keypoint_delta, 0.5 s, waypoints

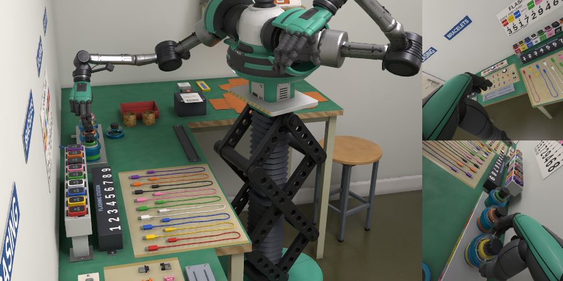R -441 729 1883, 0 100 1, 11 1 -99, 55, tips 15 12 124, 24 82 126, 7 83 126, -10 40 66, -21 39 59. L 206 356 1292, 0 100 0, 88 0 48, 96, tips 15 12 123, 21 -106 124, 4 -106 125, -13 -107 122, -28 -104 102. Base. Camera 1634, 0 39 92, 100 0 0

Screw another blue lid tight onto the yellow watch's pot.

R499501500539500472460500527t502530494i499484498m499485497r500500495l500500497 L500500501 B500500500
